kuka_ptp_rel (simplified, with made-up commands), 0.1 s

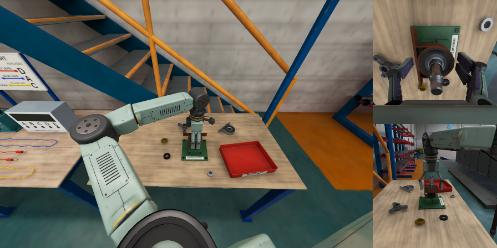R joints -28 97 86 112 82 92 26, 625 -217 97, 0 1 -100, -93 36 1, 96. Torso joints 590. Base. Camera 234 -28 601, 69 -25 -68, -34 -94 0

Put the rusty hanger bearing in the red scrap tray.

GRIP(63.5)
